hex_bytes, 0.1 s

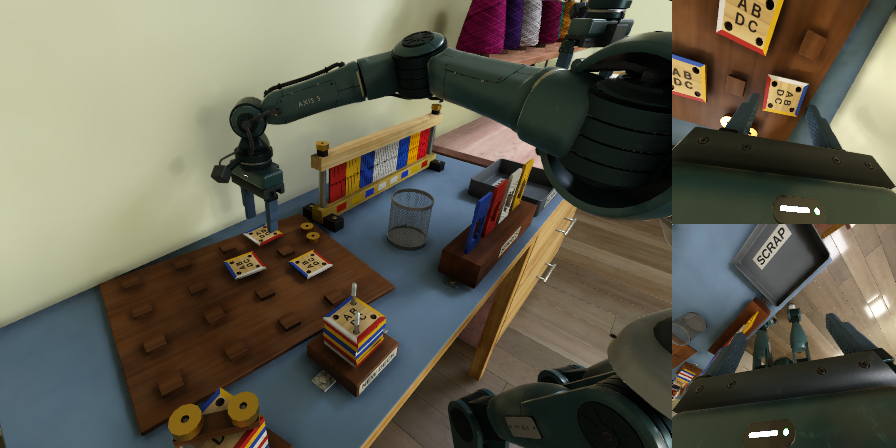R 517 138 782, 0 100 0, 96 0 29, 110. L -150 380 617, -1 100 0, -72 0 69, 65. Base. Camera 439, 1 53 84, 100 -2 0

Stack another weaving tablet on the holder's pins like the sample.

8008008008008008000007FE80185A80080080068A800800800
